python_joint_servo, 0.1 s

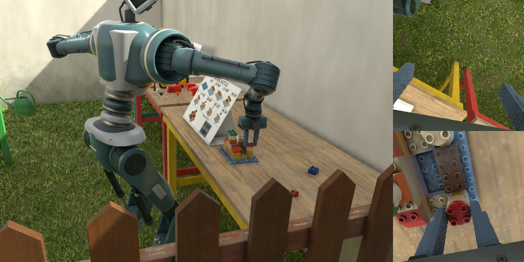R joints 79 57 -109 103 -103 64 -15, 418 -284 76, 0 1 -100, 91 -42 0, 31. L joints 109 120 -95 139 92 -105 19, 199 432 283, 0 0 -100, -1 100 0, 110. Torso joints 406. Base. Camera -590 -1148 653, 59 72 -37, 78 -63 2
right.servo_j([1.375, 0.998, -1.899, 1.796, -1.800, 1.108, -0.268])
right.gripper.move(0.031)
left.servo_j([1.894, 2.099, -1.654, 2.419, 1.610, -1.825, 0.339])
left.gripper.move(0.110)
torso.move(0.406)
base.move(0.000, 0.000, 0.000)

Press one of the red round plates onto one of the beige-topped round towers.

right.servo_j([1.377, 0.999, -1.898, 1.798, -1.799, 1.110, -0.268])
right.gripper.move(0.043)
